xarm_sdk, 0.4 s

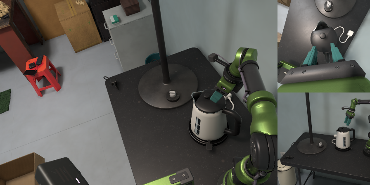R 273 -48 279, 27 19 -94, 56 -83 -1, 46. Camera -231 280 1012, 66 -6 -75, -30 -94 -19
arm.set_servo_cartesian([272.6, -47.9, 279.0, -179.4, -19.6, 33.7])
arm.set_gripper_position(417)

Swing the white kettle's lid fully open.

arm.set_servo_cartesian([301.0, -28.4, 271.6, -180.0, -20.0, 33.8])
